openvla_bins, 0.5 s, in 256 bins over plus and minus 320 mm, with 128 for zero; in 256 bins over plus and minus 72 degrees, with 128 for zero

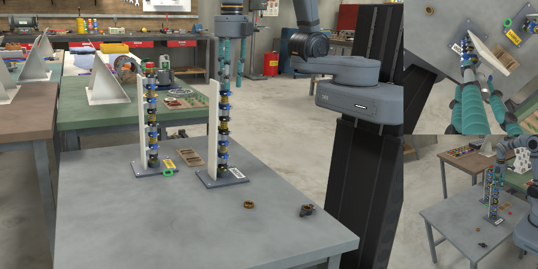R 85 -159 1049, -1 94 34, -98 7 -20, 43. Base. Camera 529, 1 -94 -34

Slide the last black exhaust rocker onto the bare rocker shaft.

135 124 127 128 128 128 100 128 128 128
